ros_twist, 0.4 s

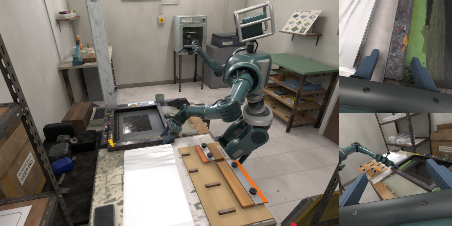R 467 -229 375, 7 99 -7, 100 -8 -5, 110. L 430 431 30, 55 31 -78, 50 -86 1, 60. Base. Camera 88 1324 701, 28 -84 -47, -95 -31 -2

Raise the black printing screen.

right_twist: {linear: {x: 0.000, y: 0.000, z: 0.000}, angular: {x: 0.00, y: 0.00, z: 0.00}}
right_gripper: {position: 0.110}
left_twist: {linear: {x: 0.000, y: 0.000, z: 0.001}, angular: {x: 0.00, y: 0.00, z: 0.00}}
left_gripper: {position: 0.020}
cmd_vel: {linear: {x: 0.000, y: 0.000}, angular: {z: 0.000}}
